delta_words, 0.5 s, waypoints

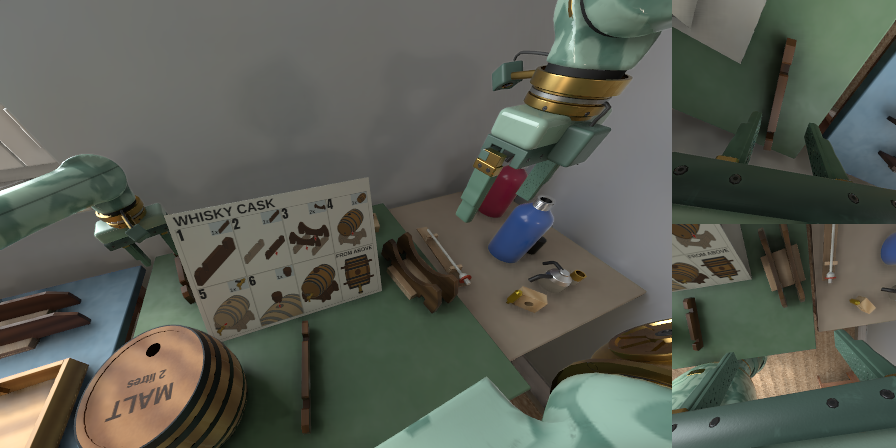R 228 194 247, 0 100 0, 92 0 39, 110. L -416 424 331, -1 100 0, -82 0 -57, 50. Base. Head -23 44. Camera 1313, 0 70 72, 100 0 0

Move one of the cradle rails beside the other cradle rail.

R right 0 L right 9 down 77 away 6 tipaway 0 B500500500
